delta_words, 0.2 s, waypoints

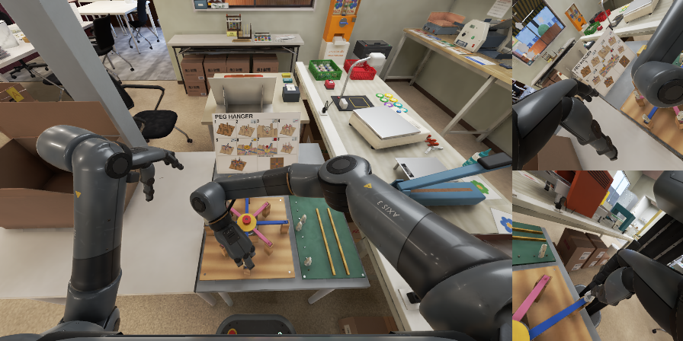R -26 606 189, 16 98 -13, 59 -20 -78, 0, tips 15 39 123, 24 47 123, 6 60 125, -14 43 56. L -254 414 331, -1 100 -1, -33 -1 -94, 96, tips 17 13 122, 29 -106 123, 6 -107 125, -18 -107 121. Base. Head 0 49. Camera 756, 0 75 66, 100 0 0

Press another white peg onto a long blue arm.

R right 1 down 1 tipaway 0t500499500i500502500m500502500r500499500 L right 1 B500500500
